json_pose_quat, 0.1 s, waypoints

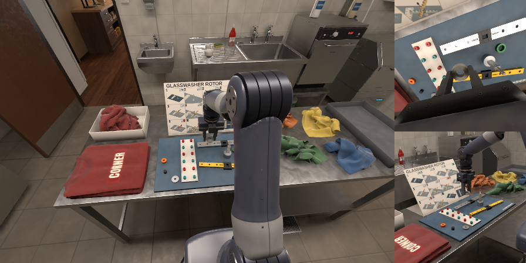R 545 35 129, 0 1 -100, -1 -100 -1, 38. Base. Head -6 45. Camera 22 146 706, 70 -7 -71, -10 -100 0
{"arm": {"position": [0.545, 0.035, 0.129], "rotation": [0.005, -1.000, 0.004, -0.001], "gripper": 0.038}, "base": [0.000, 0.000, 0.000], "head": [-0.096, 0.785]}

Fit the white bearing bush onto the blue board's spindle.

{"arm": {"position": [0.518, -0.051, 0.150], "rotation": [0.000, -1.000, 0.000, 0.000], "gripper": 0.000}, "base": [0.000, -0.001, 0.000], "head": [-0.104, 0.785]}
